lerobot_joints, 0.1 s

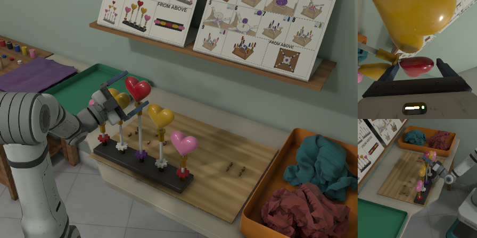R joints -50 -5 141 50 -79 15, 457 207 1101, 95 -4 31, -20 66 72, 102. Torso joints 301. Base. Camera -91 -639 1685, 54 62 -57, 77 -64 2
{"j1.pos": -49.6, "j2.pos": -5.4, "j3.pos": 141.3, "j4.pos": 50.1, "j5.pos": -79.3, "j6.pos": 15.3, "grip.pos": 93, "t1.pos": 301.3, "forward.pos": 0.0, "left.pos": 0.0, "turn_left.pos": 0.0}

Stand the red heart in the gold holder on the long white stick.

{"j1.pos": -53.2, "j2.pos": -6.7, "j3.pos": 143.4, "j4.pos": 52.8, "j5.pos": -81.7, "j6.pos": 14.4, "grip.pos": 93, "t1.pos": 301.3, "forward.pos": 0.1, "left.pos": 0.0, "turn_left.pos": 0.0}
